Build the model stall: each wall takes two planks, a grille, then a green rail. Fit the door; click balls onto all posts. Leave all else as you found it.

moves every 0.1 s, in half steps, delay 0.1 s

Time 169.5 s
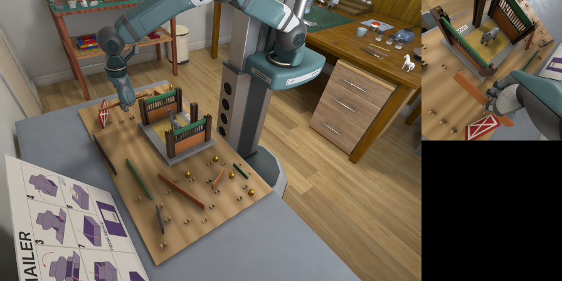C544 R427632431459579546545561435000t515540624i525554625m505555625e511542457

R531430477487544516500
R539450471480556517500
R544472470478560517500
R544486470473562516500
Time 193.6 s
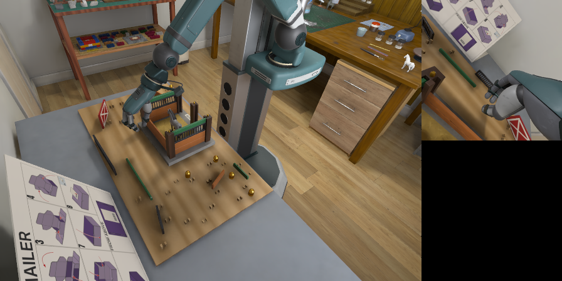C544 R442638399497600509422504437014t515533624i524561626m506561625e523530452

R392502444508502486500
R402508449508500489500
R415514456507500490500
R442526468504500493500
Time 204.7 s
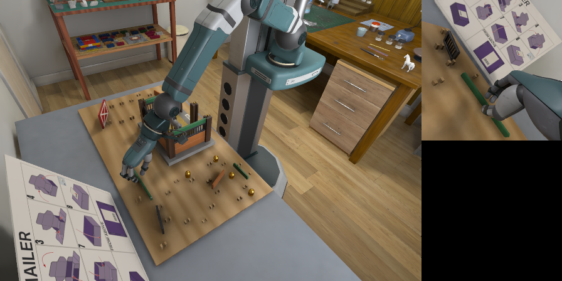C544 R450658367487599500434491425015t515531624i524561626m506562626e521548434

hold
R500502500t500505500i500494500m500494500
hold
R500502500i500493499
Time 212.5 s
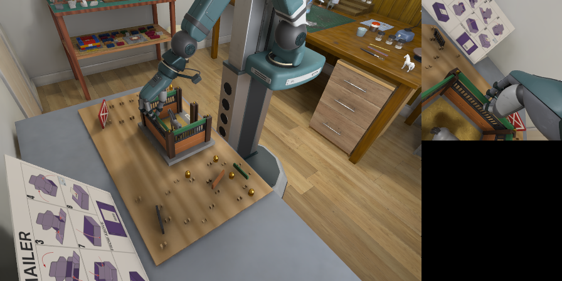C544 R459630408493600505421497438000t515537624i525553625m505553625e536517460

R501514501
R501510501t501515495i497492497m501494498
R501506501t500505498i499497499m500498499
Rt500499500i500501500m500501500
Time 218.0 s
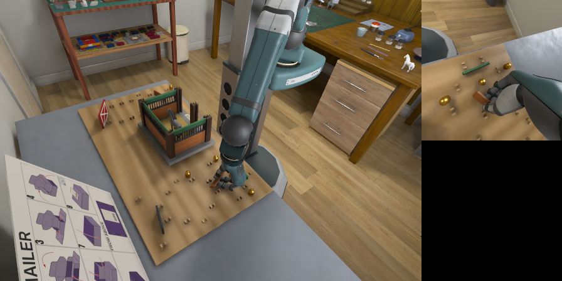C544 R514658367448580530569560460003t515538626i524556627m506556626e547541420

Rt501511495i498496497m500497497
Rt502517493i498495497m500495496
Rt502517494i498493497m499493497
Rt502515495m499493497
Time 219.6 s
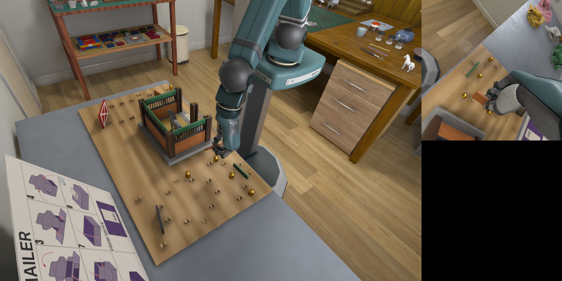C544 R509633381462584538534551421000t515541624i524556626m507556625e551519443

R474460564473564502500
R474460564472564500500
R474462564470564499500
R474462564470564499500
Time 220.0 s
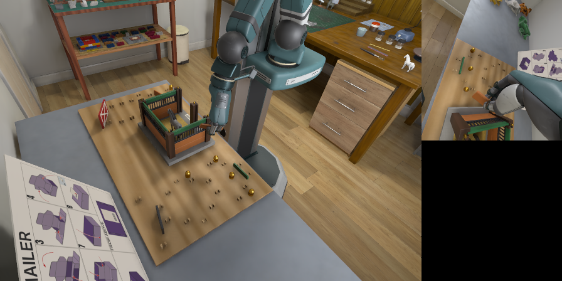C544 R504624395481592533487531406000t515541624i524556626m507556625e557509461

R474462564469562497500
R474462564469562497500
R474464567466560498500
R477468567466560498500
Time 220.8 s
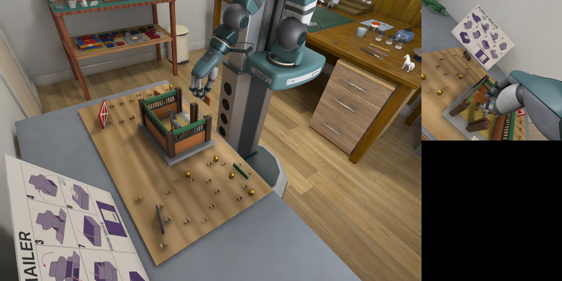C544 R497615418497600497421496439000t515541624i524556626m507556625e569504480

R497532506499502501500t503520492m498489495
hold
R500502503500500500500
R499500501
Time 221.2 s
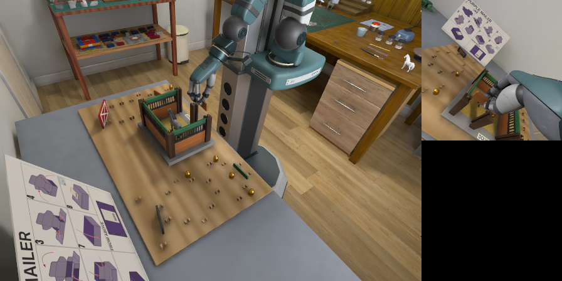C544 R496622420497600493418494444000t515540624i524556626m506556625e565504477

R497502500501500499500
R497514497504498496500
R499526496508496494500
R499526496508496494500
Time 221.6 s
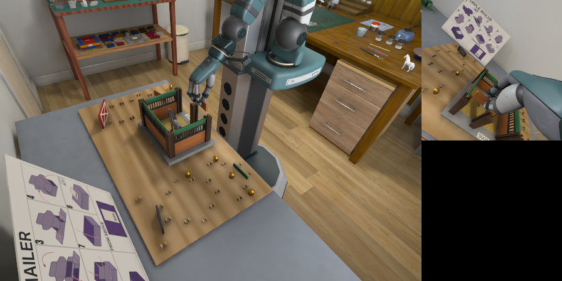C544 R496623420498600494418495443000t515540624i524556626m506556625e564505476

R499516499
R499508501
R496504501
R496502499
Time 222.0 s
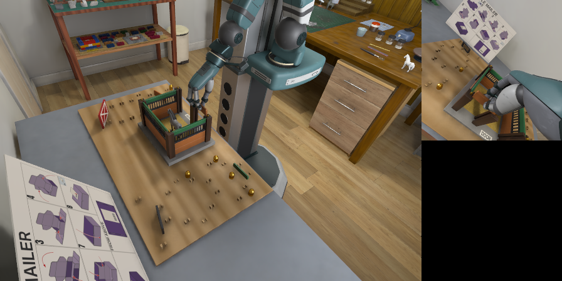C544 R496627419501600498419500442000t515540624i524555626m506556625e560506473

R499502496
R504502499
R506502503
R501502504
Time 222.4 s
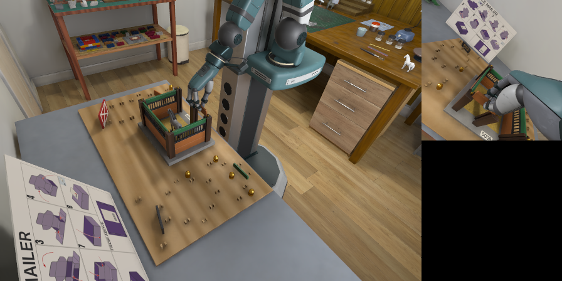C544 R496627419501600498419500442000t515540624i524555626m506556625e560506473

R494502503
R496504501
R500506500
hold
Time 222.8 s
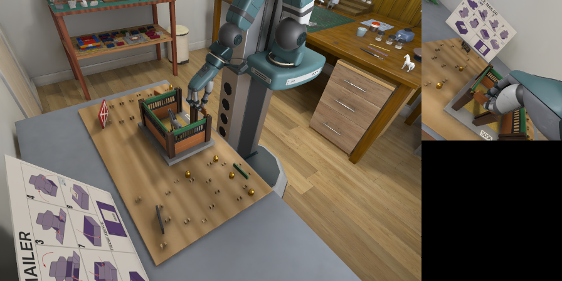C544 R496628419501600498419499442000t515540624i524555626m506556625e560506473

hold
hold
R500512500
R500526500
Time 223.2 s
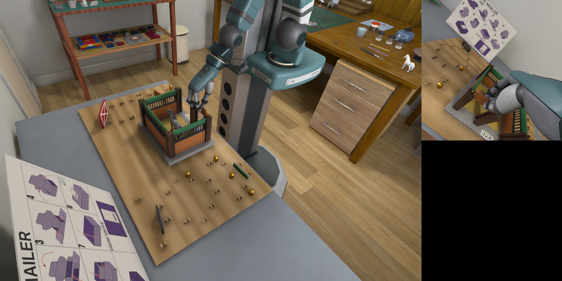C544 R496628419501600498419500442000t515540624i524555626m506556625e559506472

R500538500
R500546500
R500556500
R500564500
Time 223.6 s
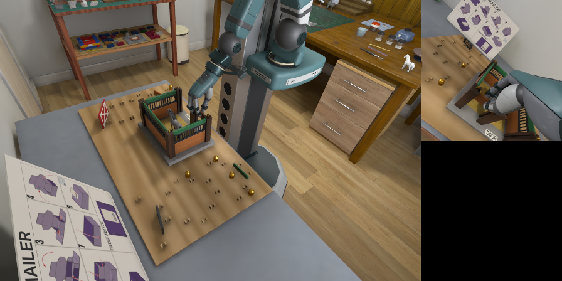C544 R496636419501600498419500442000t515540624i524555626m506556625e553508468

R500562500
R499556501
R499544501
R500534500
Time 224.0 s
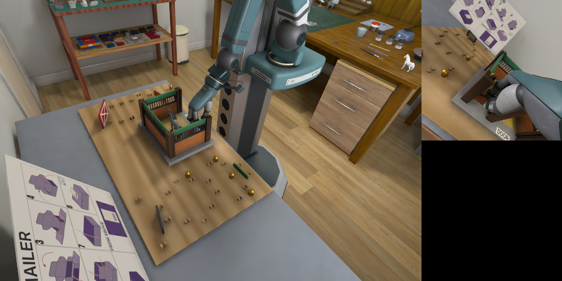C544 R496648419501600498419500442000t515540624i524555626m506556625e543514460

R500522500
R500512500t502515494i499492497m500492496
R500506500t500505498i500497499m500497499
Rt500499500i500501500m500501500
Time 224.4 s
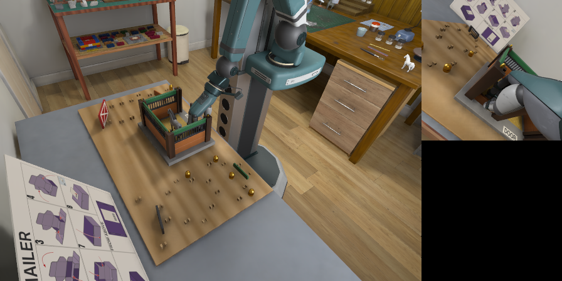C544 R496653419501600498419499442001t515540625i524555626m506556625e538517457

Rt500497500i500504500m499504500
Rt500496500i499506500m500506500
Rt500494500i500506500m500507500
Ri500503500m501502500
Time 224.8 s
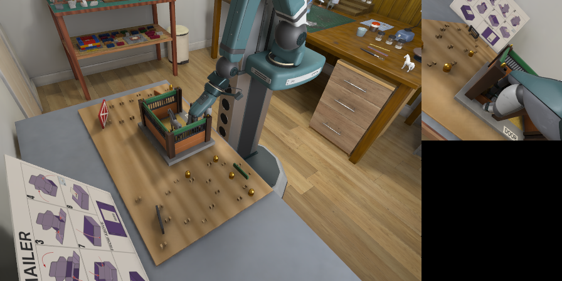C544 R496654419501600498419499442007t515537625i524558626m506559625e538518456

Rt500497500
hold
hold
R500476500
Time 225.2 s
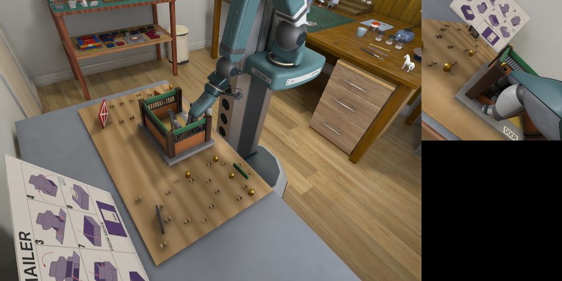C544 R496654419501600498419500442014t515532625i524562626m506561625e538518456

R500452500
R501432501
R500422500
R499416499
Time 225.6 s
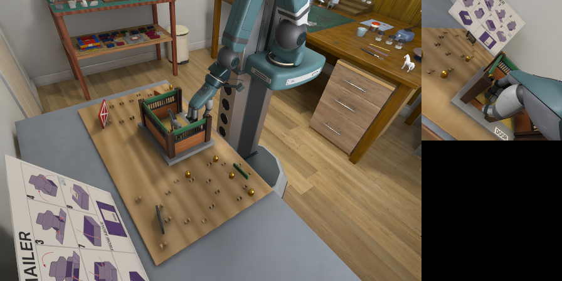C544 R496641419501600498419499442014t515532625i524561626m507561625e549510464

R500414500
R501416496
R504422487501496499500
R512442462504488496500
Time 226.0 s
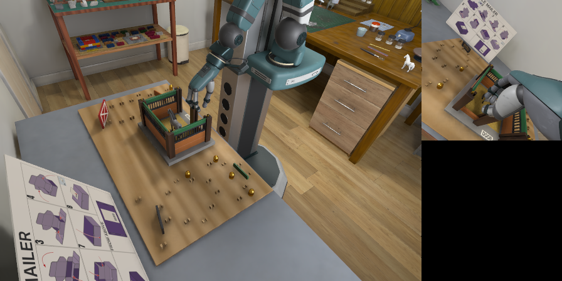C544 R496624418501600498419500441014t515532625i524561626m507561625e563505475

R521466439506482494500
R521490436506482494500
R517506452504486496500
R511508474503492497500
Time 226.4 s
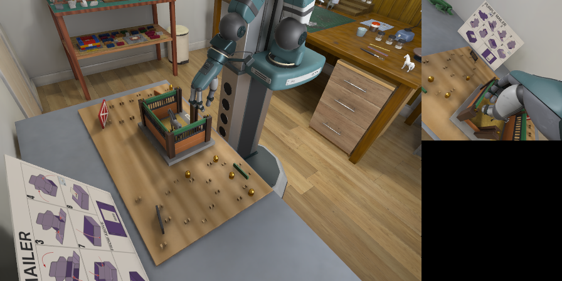C544 R500620408504600502426505433014t515532625i524561626m507561625e563505474

hold
R503500497
hold
hold
hold
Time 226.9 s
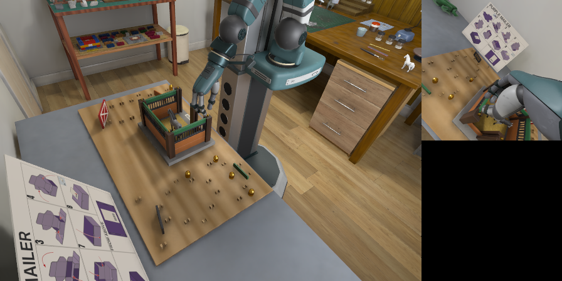C544 R501621406505600503427506431014t515532625i524561626m507561625e562506472

B498500500
B491500500
B481500500
B471500500
B461500500
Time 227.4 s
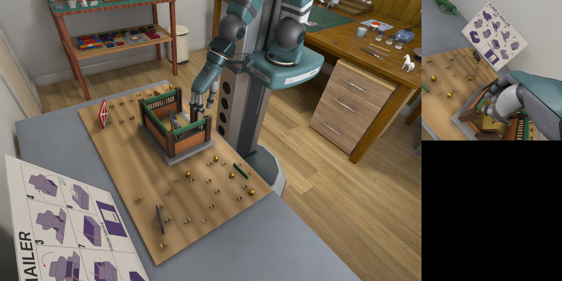C544 R498621410505600503427506431014t515532625i524561626m507561625e558506477

B453500500
B445500500
B439500500
B434500500
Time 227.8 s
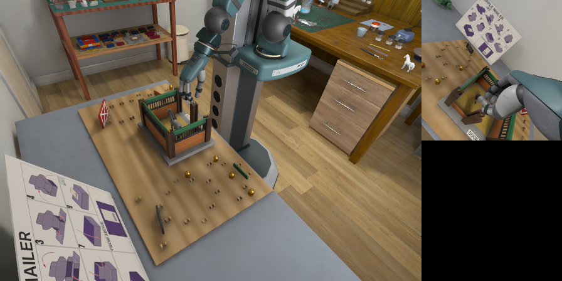C544 R488621425505600503427506431014t515532625i524561626m507561625e549506490

B431500500
B429500500
B429500500
B430500500
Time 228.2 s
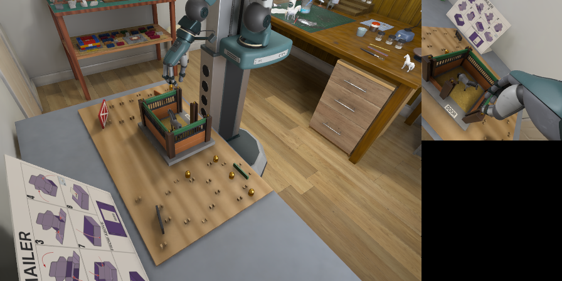C544 R472621448505600503427506431014t515532625i524561626m507561625e533506513

B432500500
B437500500
B443500500
B449500500
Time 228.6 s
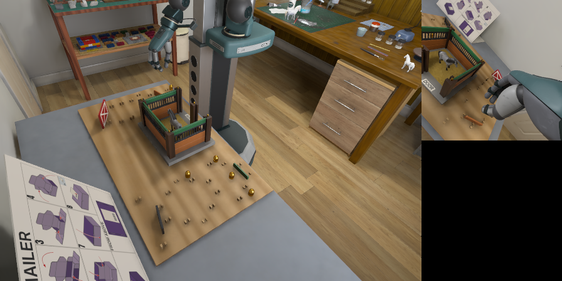C544 R454620474505600503427506431014t515532625i524561626m507561625e514506541

B457500500
B466500500
B476500500
B486500500
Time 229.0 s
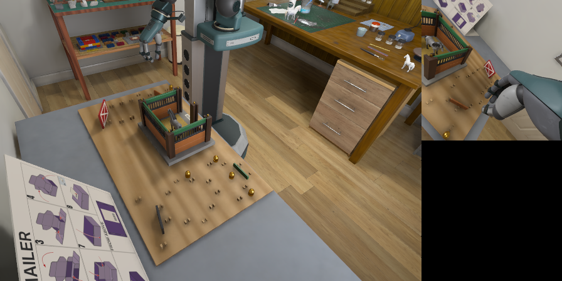C544 R445620487505600503427506431014t515532625i524561626m507561625e507506552

hold
hold
hold
hold
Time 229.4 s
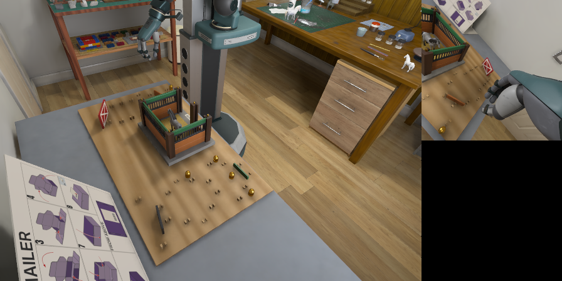C544 R443621489505600503427506431014t515532625i524561626m507561625e505506555

R504504490501496499500
R511514477503494497500
R518546464504490496500
R522578455506486497500
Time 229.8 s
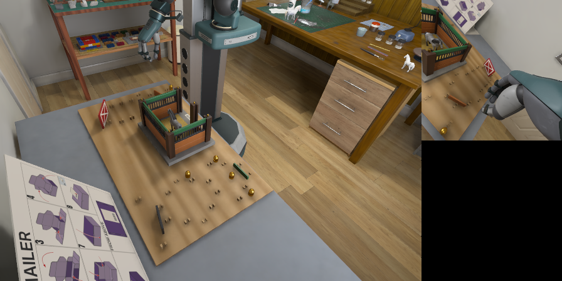C544 R444622487506600504429507430014t515532625i524561626m507561625e503506553

R525596452506484497500
R522596457506488497500
R515580473503492497500
R507558487
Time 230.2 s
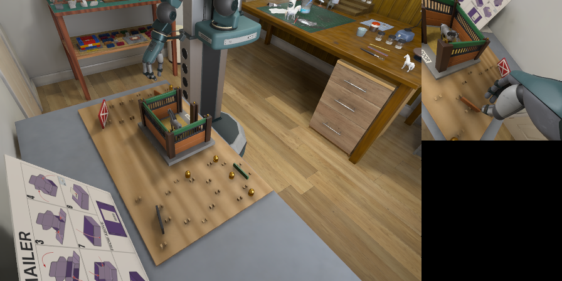C544 R449642478508599510437513423014t515532625i524561626m507561625e491515535

R504530496
R503510500
hold
hold
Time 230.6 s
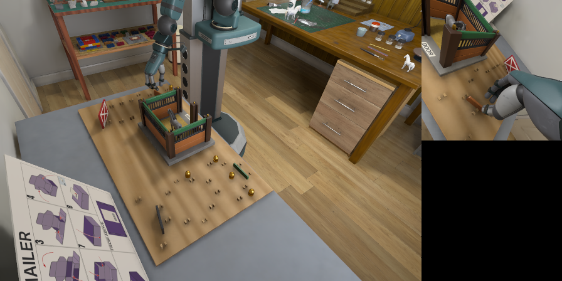C544 R449648477508599510438513423014t515532625i524561626m507561625e489517532

R501516501
R501530501
R501536501
R500532500499500501500
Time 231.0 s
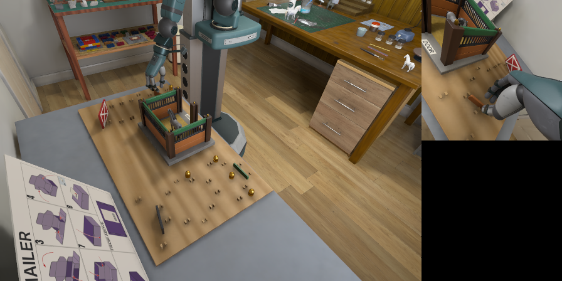C544 R450651477508599510438513423014t515532625i524561626m507561625e488518531

R500526500
R500522500
R500514500
hold
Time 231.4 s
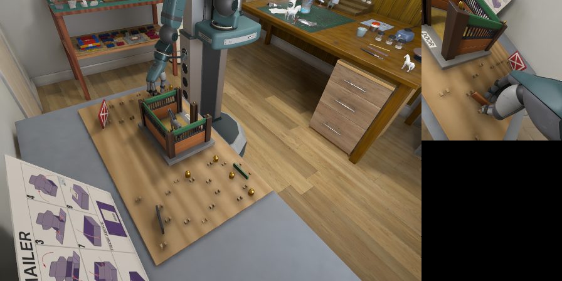C544 R450657477507599509438512423014t515532625i524561626m507561625e485522527

hold
Rt500506500i500494500m500495500
hold
Rt500506500i500494500m500495500
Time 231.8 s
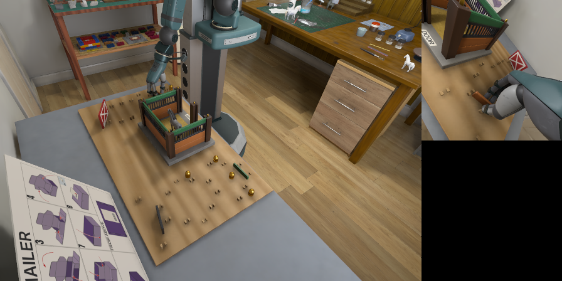C544 R449657477507599509438512423010t515534625i524559626m507559625e485522527

Rt500506500i500493500m500495500
Rt500501500m500495500
Rt501506498i499496498m500498499
Rt501512495i498495497m499497497
